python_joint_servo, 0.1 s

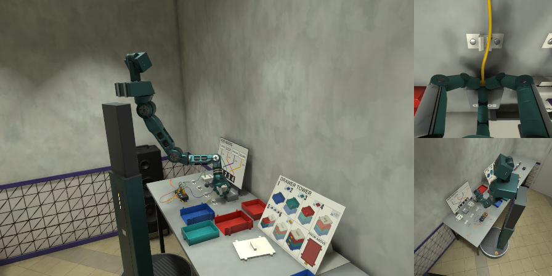R joints 45 21 67 -35 -83 -79, 366 -353 32, 19 -6 -98, 75 66 10, 7, tips 0 -14 136, 11 6 136, -8 4 134. Torso joints 781. Base. Camera -809 -1590 825, 64 74 -23, 75 -66 -6
arm.servo_j([0.781, 0.367, 1.169, -0.610, -1.449, -1.381])
arm.gripper.move(0.007)
arm.move_thumb(0.000, -0.014, 0.136)
arm.move_index(0.011, 0.006, 0.136)
arm.move_middle(-0.008, 0.004, 0.134)
torso.move(0.781)
base.move(0.000, 0.000, 0.000)

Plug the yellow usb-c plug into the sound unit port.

arm.servo_j([0.776, 0.366, 1.168, -0.615, -1.439, -1.379])
arm.gripper.move(0.000)
arm.move_thumb(0.000, -0.009, 0.133)
arm.move_index(0.006, 0.000, 0.132)
arm.move_middle(-0.006, 0.003, 0.133)
